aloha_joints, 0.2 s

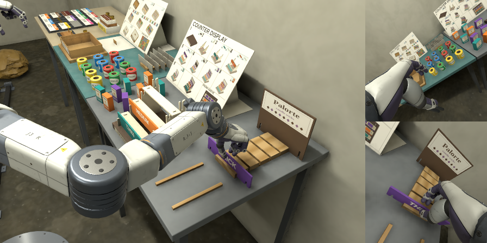R joints 48 79 -54 83 63 -49 32, 565 -595 60, 3 -2 -100, 93 -37 4, 16, tips 15 31 124, 23 62 126, 6 62 125, -10 40 66, -21 39 59. L joints 101 92 -79 114 97 -62 2, 482 395 273, 16 -7 -98, -91 37 -18, 76, tips 15 -1 125, 24 -92 125, 6 -92 125, -10 -40 66, -21 -39 59. Torso joints 650. Base. Camera -48 -876 664, 65 48 -59, 60 -80 0
[1.757, 1.601, -1.382, 1.995, 1.697, -1.090, 0.042, 0.79, 0.015, -0.001, 0.125, 0.024, -0.092, 0.125, 0.006, -0.092, 0.125, -0.010, -0.040, 0.066, -0.021, -0.039, 0.059, 0.844, 1.383, -0.944, 1.450, 1.107, -0.857, 0.562, 0.16, 0.015, 0.031, 0.124, 0.023, 0.062, 0.126, 0.006, 0.062, 0.125, -0.010, 0.040, 0.066, -0.021, 0.039, 0.059, 0.650, 0.000, 0.000, 0.000]

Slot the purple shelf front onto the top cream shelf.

[1.757, 1.601, -1.382, 1.995, 1.697, -1.090, 0.042, 0.79, 0.015, -0.001, 0.124, 0.024, -0.093, 0.125, 0.006, -0.093, 0.125, -0.010, -0.040, 0.066, -0.021, -0.039, 0.059, 0.831, 1.382, -0.948, 1.446, 1.107, -0.833, 0.569, 0.06, 0.015, 0.036, 0.124, 0.023, 0.056, 0.126, 0.006, 0.057, 0.125, -0.010, 0.040, 0.066, -0.021, 0.039, 0.059, 0.650, 0.000, 0.000, 0.000]
